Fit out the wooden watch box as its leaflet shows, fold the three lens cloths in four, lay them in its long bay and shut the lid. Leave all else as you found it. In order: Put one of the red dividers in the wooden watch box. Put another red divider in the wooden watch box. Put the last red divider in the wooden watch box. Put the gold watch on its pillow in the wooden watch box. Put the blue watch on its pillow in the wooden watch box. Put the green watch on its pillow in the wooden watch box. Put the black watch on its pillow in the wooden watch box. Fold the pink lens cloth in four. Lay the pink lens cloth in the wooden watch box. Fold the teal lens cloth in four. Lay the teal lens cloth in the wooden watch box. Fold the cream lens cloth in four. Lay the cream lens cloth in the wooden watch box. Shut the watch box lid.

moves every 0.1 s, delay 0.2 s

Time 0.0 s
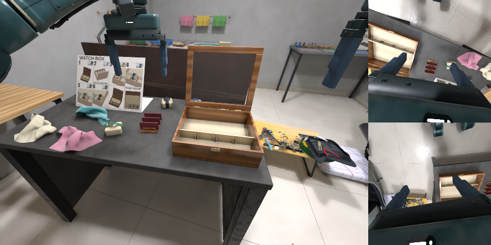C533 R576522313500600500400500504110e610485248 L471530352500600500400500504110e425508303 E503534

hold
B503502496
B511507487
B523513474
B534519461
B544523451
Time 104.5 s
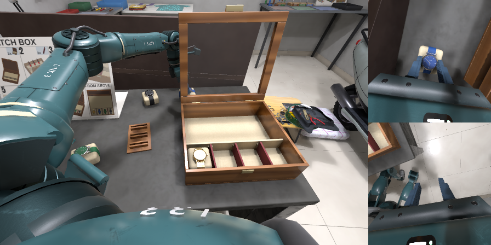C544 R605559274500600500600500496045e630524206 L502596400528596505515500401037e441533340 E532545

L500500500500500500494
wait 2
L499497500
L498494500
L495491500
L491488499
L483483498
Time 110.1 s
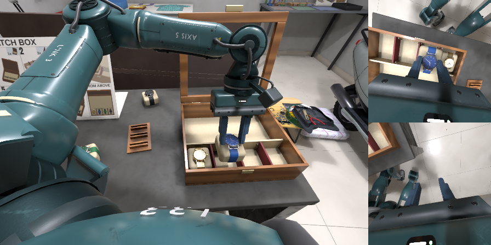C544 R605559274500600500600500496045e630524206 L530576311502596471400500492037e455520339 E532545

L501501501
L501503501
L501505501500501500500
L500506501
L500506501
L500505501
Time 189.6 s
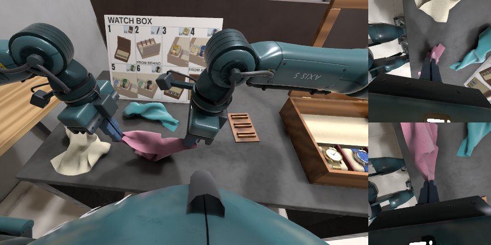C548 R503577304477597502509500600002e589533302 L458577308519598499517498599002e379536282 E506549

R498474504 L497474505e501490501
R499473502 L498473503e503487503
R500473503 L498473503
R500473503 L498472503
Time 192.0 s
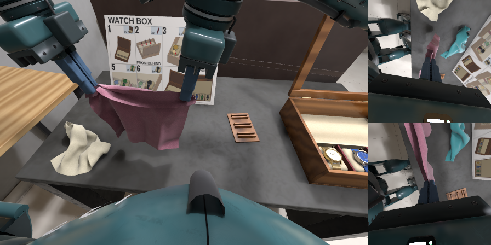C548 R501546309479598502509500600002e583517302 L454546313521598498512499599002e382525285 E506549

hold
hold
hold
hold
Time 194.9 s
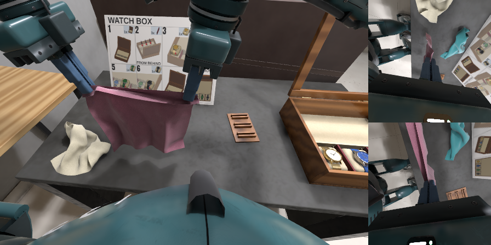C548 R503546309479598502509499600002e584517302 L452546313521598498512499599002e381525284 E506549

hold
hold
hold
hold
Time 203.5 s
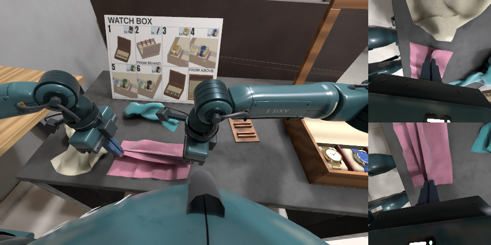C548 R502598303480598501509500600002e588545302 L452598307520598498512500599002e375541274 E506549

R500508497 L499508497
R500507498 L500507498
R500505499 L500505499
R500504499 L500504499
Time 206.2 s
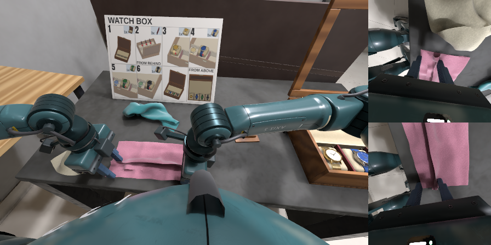C548 R501603295480598501509501600040e587549302 L451603298521598498512499599040e372542268 E506549

R503483501 L497482501
R507482503 L495481503
R514480506 L492480506
R519479509 L488479508
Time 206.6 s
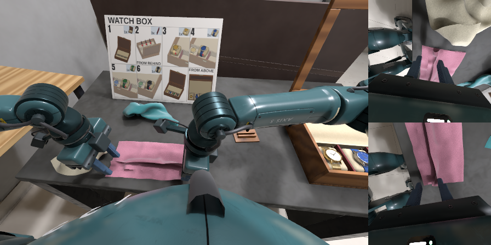C548 R502597295480598501509500600040e587545302 L451597298521598498512499599040e372540267 E506549

R524477512 L485477511
R527477513 L483477512
R526478512 L484479512
R523481511 L485481510
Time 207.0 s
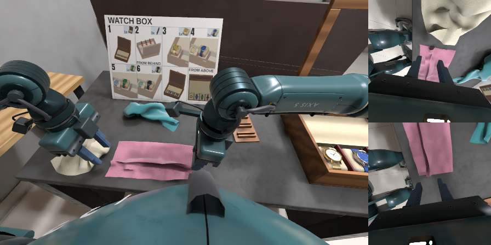C548 R510588299480598501509500600040e595540299 L446588302521598498512499599040e371537264 E506549

R518485509 L488485508
R513490506 L492490506
R507495503 L496495504
R502498502 L498498501
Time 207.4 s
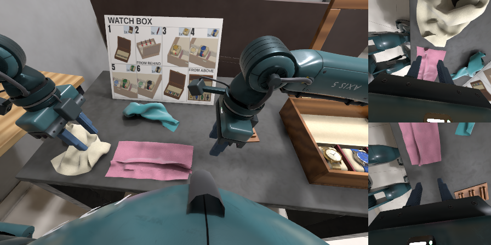C548 R520579304480598502509500600040e604536294 L439579306521598498512499599040e370536261 E506549

hold
hold
R493504499500500500503 L506505499500500501503
R486509498500500499495 L511509498500499501495
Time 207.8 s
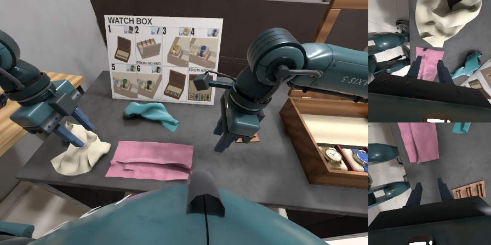C548 R521578305480598501509500600040e605536293 L438578307521598498512499599040e370536261 E506549

R479514498 L517514497
R474517498500500499493 L520516496500499501489e505502517
R472518497 L522518495500499501500e507503519
R472518497500500499497 L522517496500499501497e507502520
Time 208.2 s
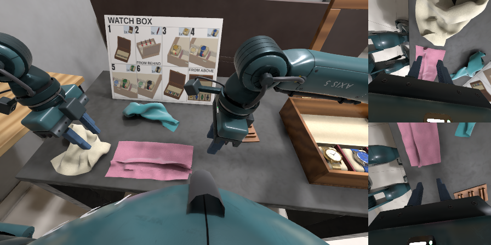C548 R516581304481598501509500600035e600537296 L442581306520598498511500599035e371537264 E506549

R472517497 L522518495500499501500e509505521
R473517498e472504511 L521517496500499501500
R477517498e477505508 L518517496
R482516498500500499500 L514516497500499500500
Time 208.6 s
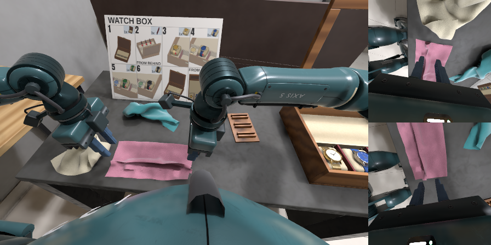C548 R504589303483598501508501600028e588540302 L452589304518598498510500600028e374538273 E506549

R489516498 L510515498
R494514499501500500503 L504514499500500500503
R498512500 L502512500
R499510500500500501497 L500511500
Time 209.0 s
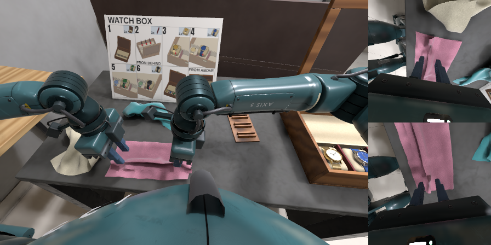C548 R496596302484599501509501600028e580543305 L458596303517598498509500600028e378541280 E506549

R500508500 L500509500500500500495
R500507500 L500506500
hold
hold
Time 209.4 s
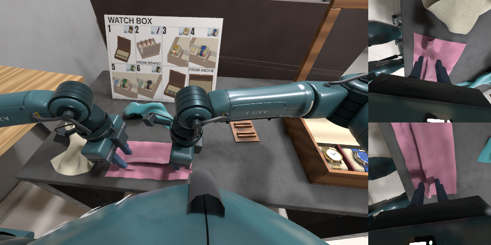C548 R496601302483599501509500600026e579545305 L459601303517598498509500600030e378543280 E506549

L500500500
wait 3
R500501500 L500501500
R500503500 L500503500
R500504500 L500504500
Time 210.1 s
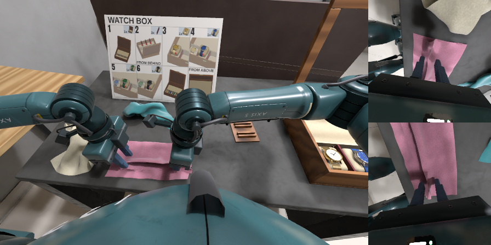C548 R495602302483599501509500600026e579546305 L459601303518598498509500600026e378543280 E506549

R500505500 L500505500
R500505500 L500505500
R500505500 L500505500
R500504500 L500504500
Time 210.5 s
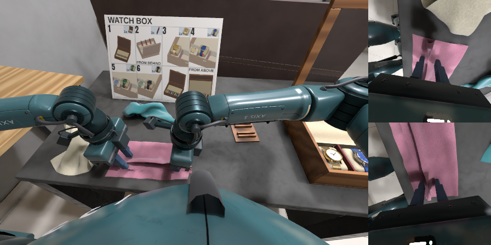C548 R496603302483599501509500600026e579547305 L459603303518598498509500600026e378543280 E506549

R501505500 L500504500
R500500500 L500500500
hold
hold
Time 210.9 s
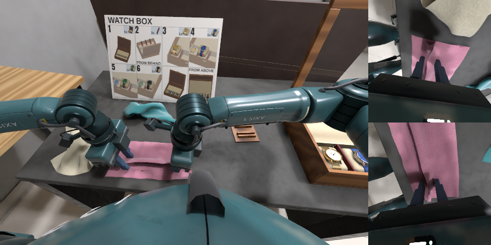C548 R495604302483598501509500600026e579547305 L459605303517598498509500600026e378544280 E506549

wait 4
R501501500
hold
R500502500 L500501500
L500502500
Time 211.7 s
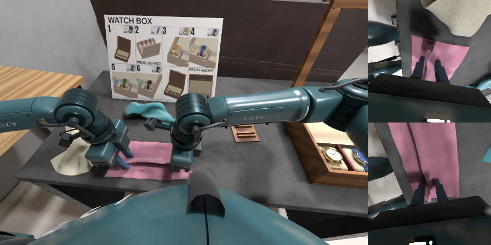C548 R496604302483599501509500600026e579547305 L459604303518598498509500600026e378544280 E506549

hold
R500501500500500499504 L500502500500500500504
R500501499 L500500499
R500502498500500500505 L500500498500500500506
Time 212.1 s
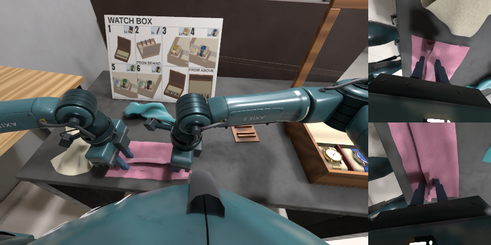C548 R495604302483599501509500600026e579547305 L459605303518598498509500600026e378544280 E506549

R500501497 L500500498
R500501497500500500504 L500501498500500500503
L500501498
R499502498500500500504 L500501497500500500504
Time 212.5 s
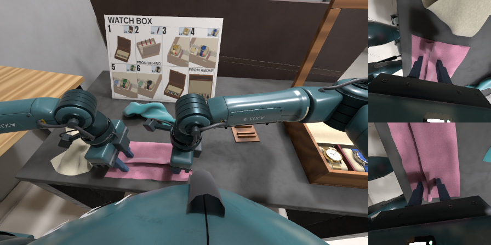C548 R496604302483599501509500600033e579547305 L459605303518598498509500600033e378544280 E506549

R500501497
R500501497500500500503 L499501498500500500504
R500502498 L499501498
R499501497500500500504 L500501498500500500504
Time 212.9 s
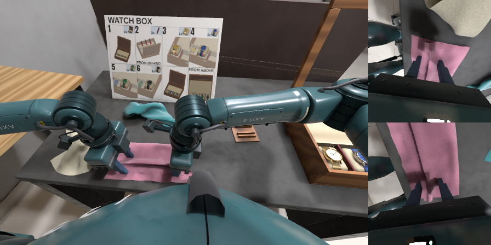C548 R495604300483599501509500600044e579547305 L459605302518598499509500600044e378544279 E506549

L500501498
R500501498 L500502497
R500501498 L500501498
hold
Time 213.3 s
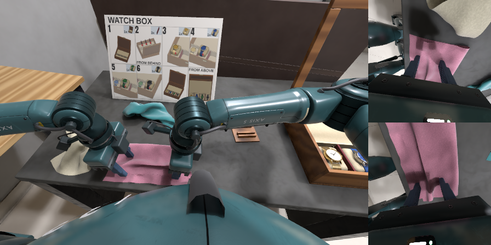C548 R495604300484599501509500600047e579547305 L458605301518598498509500600048e378544279 E506549

hold
hold
R500498500500498500500 L498498501
R500493501500496500500 L496494502
R499489502501494499500 L494488504
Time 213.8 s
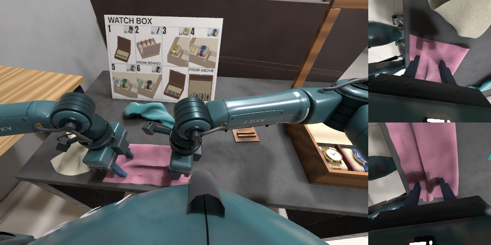C548 R495604299484599501508500600047e579547305 L458605300518598498509500600048e378544279 E506549

R499487503501492499500 L492485504
R498488504501489499500 L490486505
R497492505502487499500 L490487506500501500503
R495495504502486498500 L489487507
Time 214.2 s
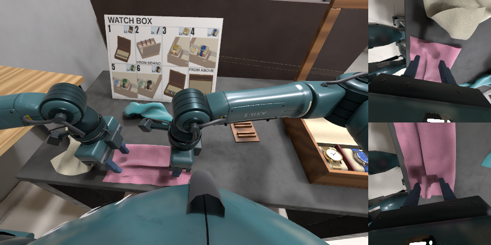C548 R495600300484599501498499600048e578545305 L455600302518598499509500600048e376542277 E506549

R494497504502485498500 L488488507500501501495
R494498505502484498500 L487489507
R495498505501483499504 L487489508500501500500
R495498505501484499500 L487490508500502500500
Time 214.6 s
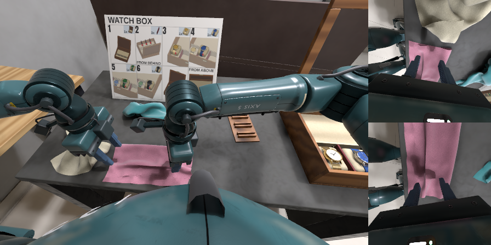C548 R493598302487599500476497597048e575542306 L451594305517599498510500599046e374540273 E506549

R495498505502484498500 L487490508
R494498505502484498497 L486490508501501500500
R494498505502484498500 L485490509501501500503
R494498505502484498500 L486490509500502500500
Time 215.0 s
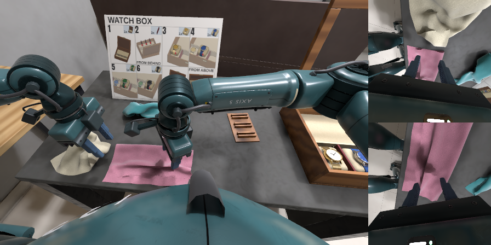C548 R490597304489599500451495587049e571540307 L444589308517599499512499599046e372538268 E506549

R494498505502484498500 L487490510
R495499505501484499500 L488490510500501500495
R494499505501483499500 L488490510501501501500
R493500505501483498500 L488490510501502501500
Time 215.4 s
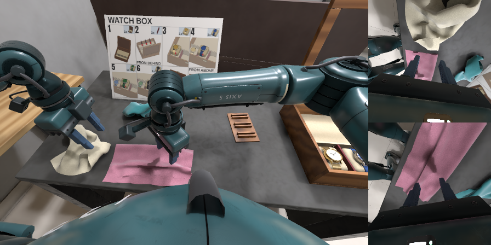C548 R488596306492600500433494574049e568539308 L439585312517598498514499599049e371537266 E506549

R493502505501484498500 L488490510
R492504504501484498500 L489489511500502501500
R492504503501484498500 L490489512
R491504503501484498500 L490489512500502501500
